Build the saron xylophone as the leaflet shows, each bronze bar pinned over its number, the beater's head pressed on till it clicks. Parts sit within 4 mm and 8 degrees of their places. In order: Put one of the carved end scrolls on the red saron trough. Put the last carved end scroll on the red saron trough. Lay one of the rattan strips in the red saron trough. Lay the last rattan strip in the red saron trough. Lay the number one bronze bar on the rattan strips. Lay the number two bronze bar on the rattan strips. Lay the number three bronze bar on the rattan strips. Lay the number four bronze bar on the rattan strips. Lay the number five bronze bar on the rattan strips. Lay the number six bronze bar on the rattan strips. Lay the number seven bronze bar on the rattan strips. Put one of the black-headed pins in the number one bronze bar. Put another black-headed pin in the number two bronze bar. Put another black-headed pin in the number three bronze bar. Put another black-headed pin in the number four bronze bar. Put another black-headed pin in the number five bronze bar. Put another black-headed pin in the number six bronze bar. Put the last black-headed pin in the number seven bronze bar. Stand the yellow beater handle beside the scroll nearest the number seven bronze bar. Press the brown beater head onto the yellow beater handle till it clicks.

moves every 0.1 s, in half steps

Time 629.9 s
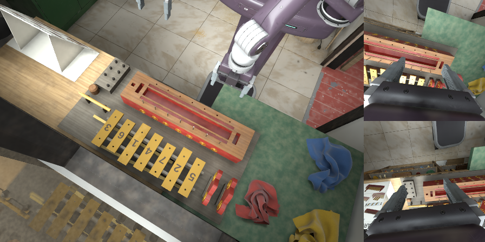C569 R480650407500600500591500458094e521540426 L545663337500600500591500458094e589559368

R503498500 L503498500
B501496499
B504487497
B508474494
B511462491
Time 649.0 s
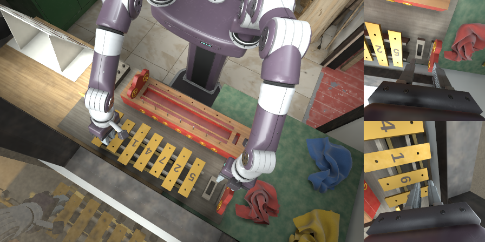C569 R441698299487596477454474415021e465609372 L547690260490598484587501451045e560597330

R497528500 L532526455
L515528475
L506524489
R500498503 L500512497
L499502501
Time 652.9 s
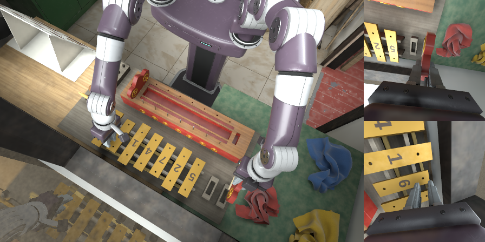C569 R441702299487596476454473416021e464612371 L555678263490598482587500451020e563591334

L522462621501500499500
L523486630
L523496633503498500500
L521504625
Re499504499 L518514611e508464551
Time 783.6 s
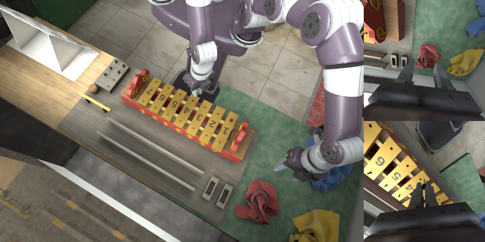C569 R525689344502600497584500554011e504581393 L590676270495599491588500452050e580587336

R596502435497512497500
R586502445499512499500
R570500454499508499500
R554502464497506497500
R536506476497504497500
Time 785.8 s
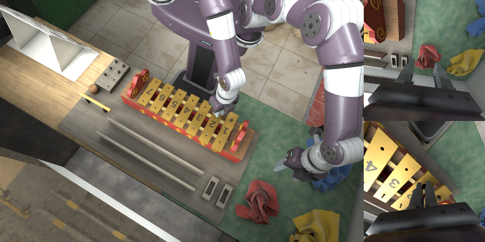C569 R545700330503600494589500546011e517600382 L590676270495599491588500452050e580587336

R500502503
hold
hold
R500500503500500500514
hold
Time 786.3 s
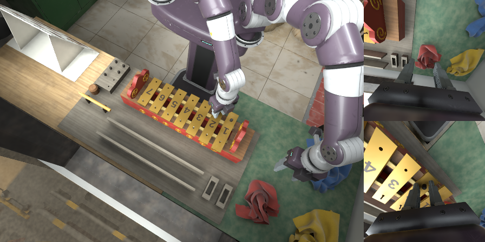C569 R545701330503600494589500546025e518601382 L590676270495599491588500452050e580587336

hold
hold
R497486503
R497466506
R493448507
R487438510500502500500
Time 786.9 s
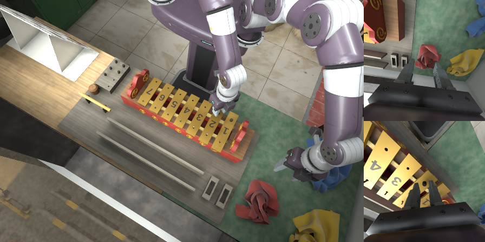C569 R545695331503600494589500546025e516597384 L590676270495599491588500452050e580587336

R466446522500510500500
R436470540503522500500
R407488557503530500500
R389494566503534500500
R379494573504538501500
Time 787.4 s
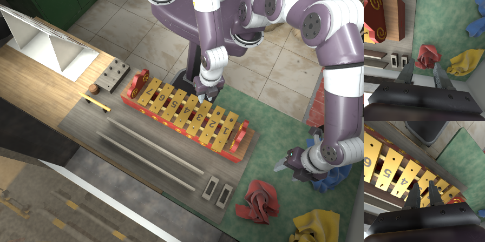C569 R527688341503600494596499527025e506583392 L590676270495599491588501452050e580587336

R377494575504538501500
R377494575506538503500
R377496575506538503500
R377496575506540503500
R377496575506540503500
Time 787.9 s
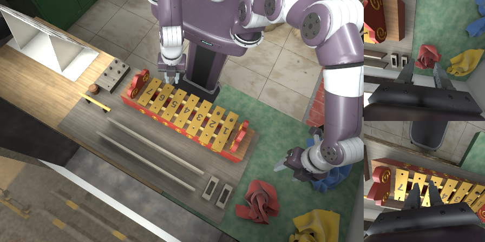C569 R495687360501600497600498493025e489573403 L590676270495599491588501452050e580587336

R379498573506540503500e443476527 Le500504500
R380500572504540501500
R387504568503538503500
R397510564503534503500
R399526551503526503500
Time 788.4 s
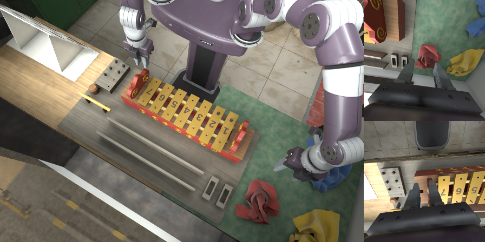C569 R465687378501600499591498460025e474569410 L590676270495599491588500452050e580587336

R393548537503516503500
R391562525
R396562517
R416558514
R442556512
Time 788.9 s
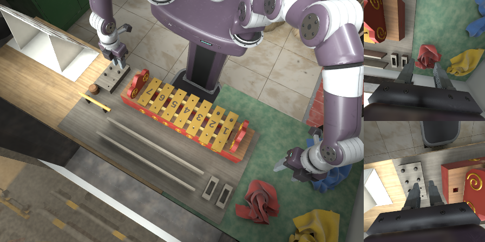C569 R440702384501600500588499453025e455580405 L590676270495599491588500452050e580587336

R466548508
R484536504
R494522503 L500498503
hold
R499502501
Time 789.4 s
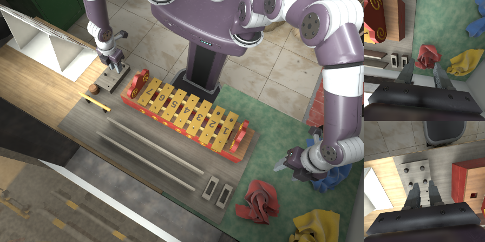C569 R435710385500600500588500453025e449587402 L590676270495599491588500452050e580587336

hold
hold
hold
R501514501
R503528503
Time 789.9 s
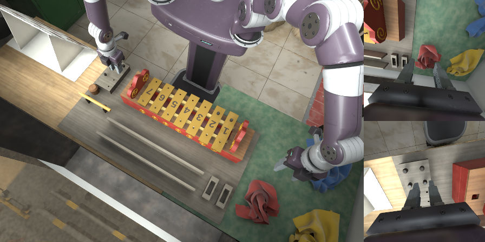C569 R435713385500600500588500453025e449588401 L590676270495599491588500452050e580587336

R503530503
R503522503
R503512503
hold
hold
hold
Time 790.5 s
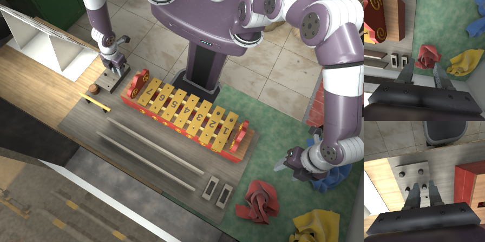C569 R436717385500600500588500453025e447592399 L590676270495599491588500452050e580587336

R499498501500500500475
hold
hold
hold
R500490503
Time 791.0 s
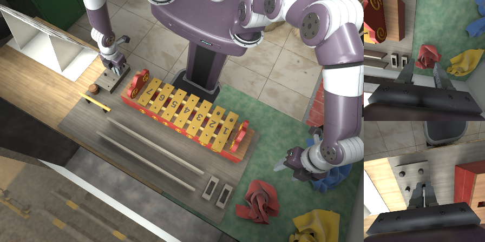C569 R436717385500600500588500453011e447592399 L590676270495599491588500452050e580587336

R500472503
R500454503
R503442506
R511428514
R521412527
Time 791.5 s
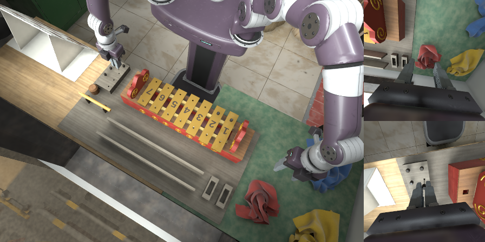C569 R437702386499600500588501453011e453581405 L590676270495599491588500452050e580587336

R541412527
R565428515
R591452493
R609476475
R619492462
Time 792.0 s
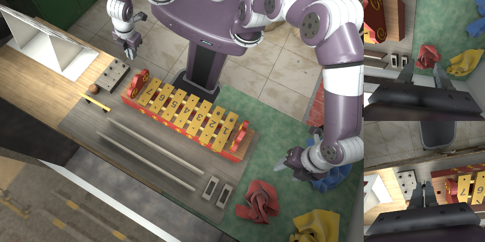C569 R459688385498600501588502453011e470568414 L590676270495599491588500452050e580587336

R622498459
R620498454
R615500444
R611502434
R609502428
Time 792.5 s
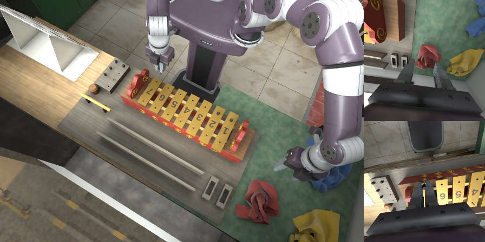C569 R489688370498600501588502453011e486570406 L590676270495599491588500452050e580587336

R606502425
R606502425
R606502425
R603502425
R597502431
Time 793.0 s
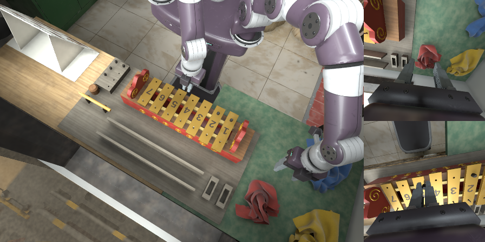C569 R516689349499600501588501453011e500579395 L590676270495599491588500452050e580587336

R587502438
R573502449
R560502458
R544504471
R527510485
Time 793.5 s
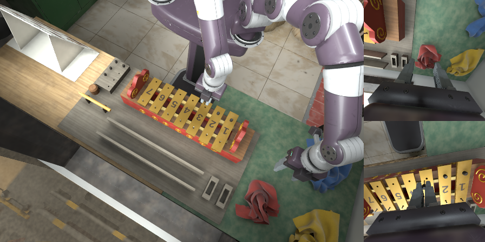C569 R532690338500600500588501453011e510588387 L590676270495599491588500452050e580587336

R511510495
R503504500
hold
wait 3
R499504501501500499500
R499508501
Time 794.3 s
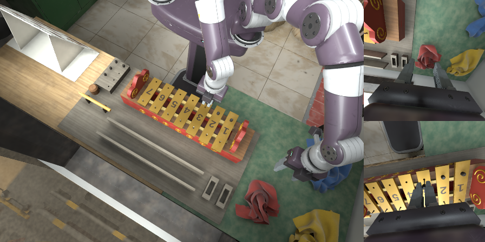C569 R532691337500600501588500453011e510590386 L590676270495599491588500452050e580587336

R499512501501500499500
R499512504
R499516504
R499522504
R500524503
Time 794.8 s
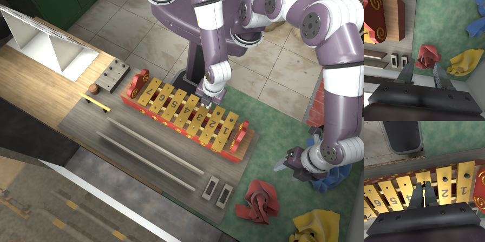C569 R532696337501600502588500453011e511593384 L590676270495599491588500452050e580587336

R500524503
R499522501
R499518501
hold
hold
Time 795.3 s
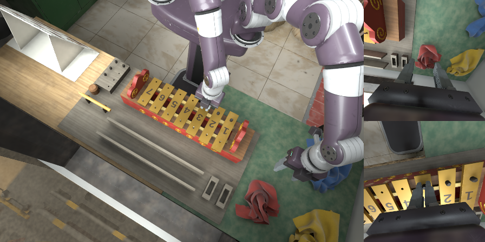C569 R532701337501600502588500453011e511596383 L590676270495599491588500452050e580587336

hold
R500498503500500500514
hold
hold
hold
R497488503
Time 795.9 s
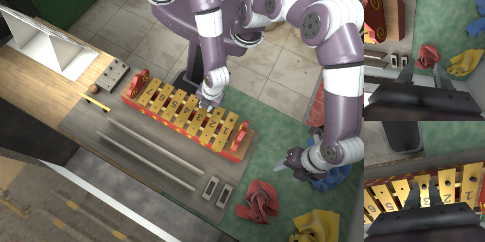C569 R532701337501600502588500453025e512596383 L590676270495599491588500452050e580587336

R497468503
R496448504
R489438508
R466446522
R434468541
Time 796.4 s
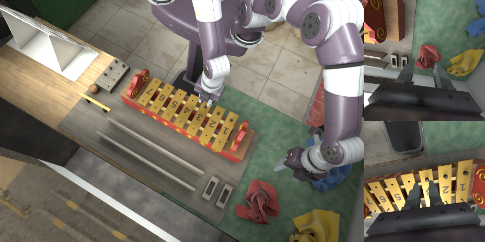C569 R529689339501600501588500453025e508587388 L590676270495599491588501452050e580587336

R409486558
R391494569500502503500
R383494575
R379494576
R379494576499500501500
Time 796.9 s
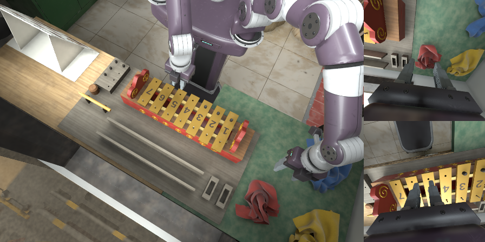C569 R501687356501600500588499452025e493575398 L590676270495599491588501452050e580587336

R379494576
R380496575
R381498573500500503500
R390504570
R401508565
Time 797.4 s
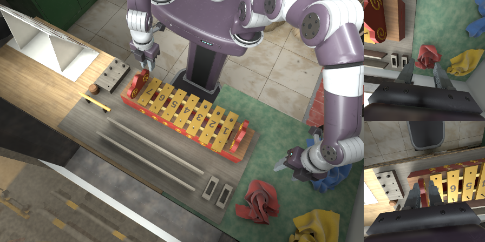C569 R471687374501600498588498453025e478569410 L590676270495599491588501452050e580587336

R406524561
R404548559
R407562559
R411564555503500503500
R429560544
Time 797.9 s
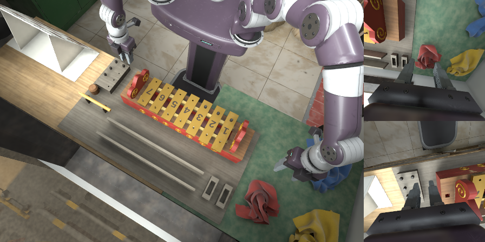C569 R447699389501600499588499453025e460576409 L590676270495599491588500452050e580587336

R450558532
R471550519
R487538510
R496522504
R499508504
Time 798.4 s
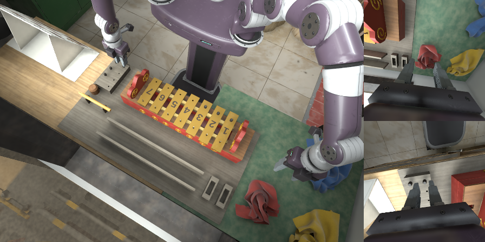C569 R440710394500600500588500453025e451585406 L590676270495599491588500452050e580587336

hold
hold
hold
hold
R501514501
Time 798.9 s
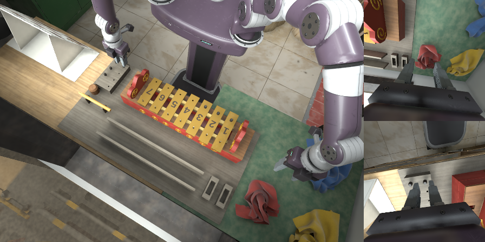C569 R440710394500600500588500453025e451585406 L590676270495599491588500452050e580587336

R501528501
R501530501
R501522501
R501512501
hold
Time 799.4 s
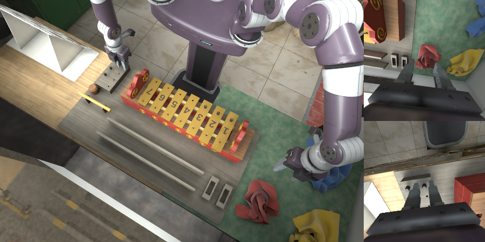C569 R440717393500600500588500453025e448591403 L590676270495599491588500452050e580587336

hold
hold
R500498503500500500476
hold
hold
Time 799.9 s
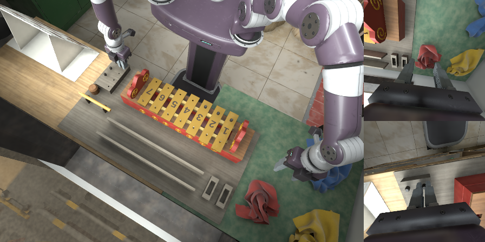C569 R440717393500600500588500453010e448591403 L590676270495599491588500452050e580587336

hold
R499490501
R499472501
R500454503
R500442503
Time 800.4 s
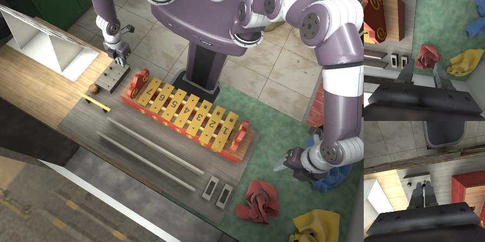C569 R440710393500600500588500453010e451586405 L590676270495599491588500452050e580587336

R504428504
R510410507
R527410502
R553428488
R581454472
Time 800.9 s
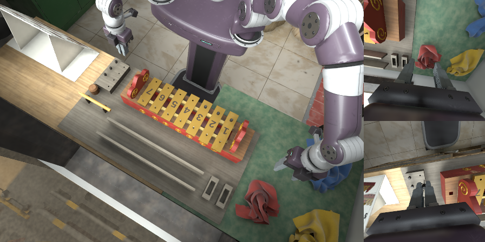C569 R448690392499600500588501453010e464570416 L590676270495599491588500452050e580587336

R601478458
R613492449
R615498447
R614500442
R610500435
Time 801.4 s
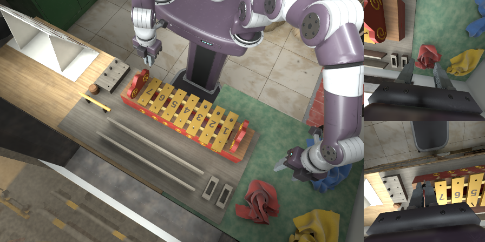C569 R477688377498600501588502453010e480569410 L590676270495599491588500452050e580587336

R607500429
R604502424
R602504424
R600504422
R594502428
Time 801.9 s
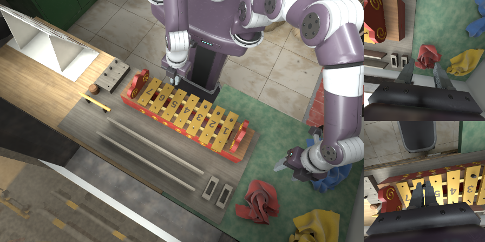C569 R504689356499600501588501453010e494575399 L590676270495599491588500452050e580587336

R584502435
R570502446
R557500458
R541502471
R523508483
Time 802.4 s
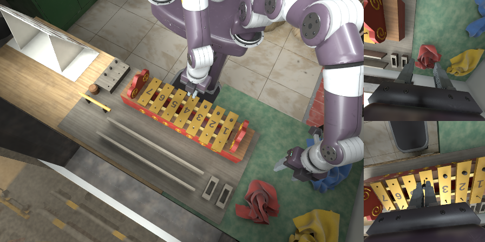C569 R519690345500600500588500453010e503582391 L590676270495599491588500452050e580587336

R510510493
hold
hold
hold
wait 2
R499506504
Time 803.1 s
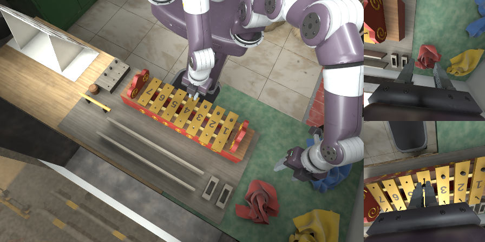C569 R519691344500600500588500453010e503584390 L590676270495599491588500452050e580587336

R499512504
R499514504
R500512503500500500500
R500516503
R500520503
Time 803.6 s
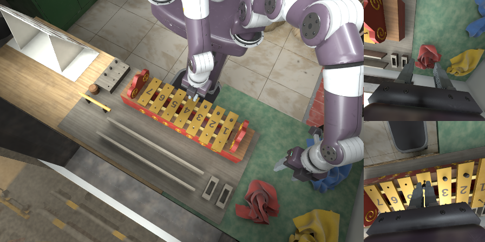C569 R519695344500600500588500453010e504586388 L590676270495599491588500452050e580587336

R500522503
R499522501
R499522501
R500518503
R500508503
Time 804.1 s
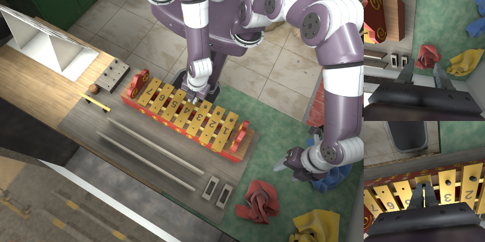C569 R519701344500600501588500453010e505590386 L590676270495599491588500452050e580587336

hold
hold
R500500503500500500514
hold
hold
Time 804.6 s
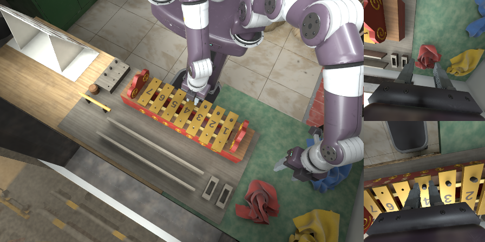C569 R520701344500600501588500453024e505590386 L590676270495599491588500452050e580587336

hold
R497486503
R497468503
R496450504
R491438508
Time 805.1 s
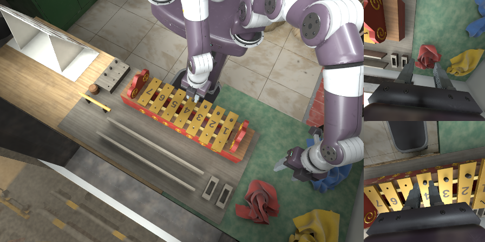C569 R519694344500600500588500453024e504586388 L590676270495599491588500452050e580587336

R471446519
R441468537
R414484555
R397490566
R387492570
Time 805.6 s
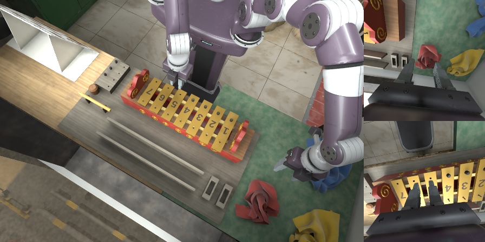C569 R500687356501600500588499453024e494576398 L590676270495599491588501452050e580587336

R384492573
R383494575
R384500573501500501500
R384506570
R382510568
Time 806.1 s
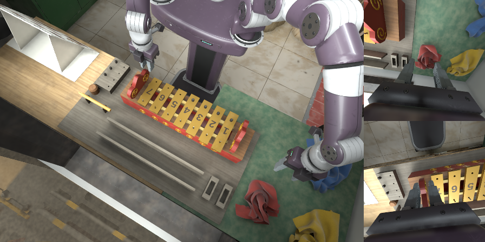C569 R470687374502600500588498453024e478570408 L590676270495599491588501452050e580587336

R378520555
R375534535
R374544516
R374548508
R381546507
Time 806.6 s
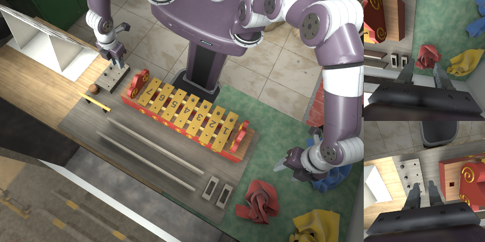C569 R438697381502600500588499453024e458577407 L590676270495599491588500452050e580587336

R391542505
R414542506
R441546505
R465542504
R483532503
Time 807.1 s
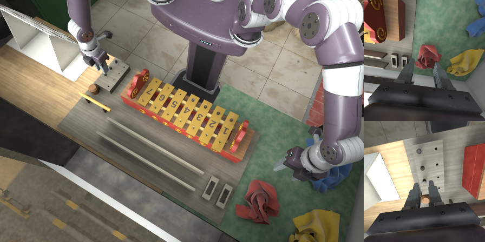C569 R421708381501600501588500453024e444588404 L590676270495599491588500452050e580587336

R494520503
hold
R501502501499500501500
R501500501
hold
R499498501
hold
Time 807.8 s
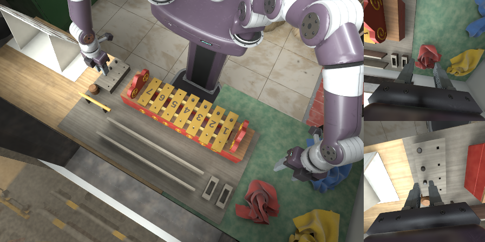C569 R421710381500600500588500453024e443590403 L590676270495599491588500452050e580587336

hold
R500514500
R500528500
R500530500
R500522500
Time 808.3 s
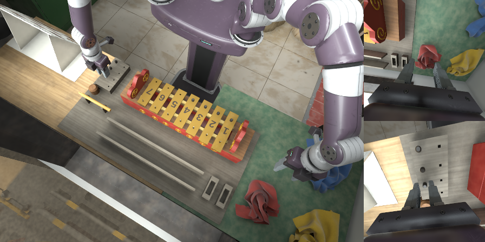C569 R421715381500600500588500453024e441594401 L590676270495599491588500452050e580587336

R501512501
hold
hold
hold
R501498501500500500476
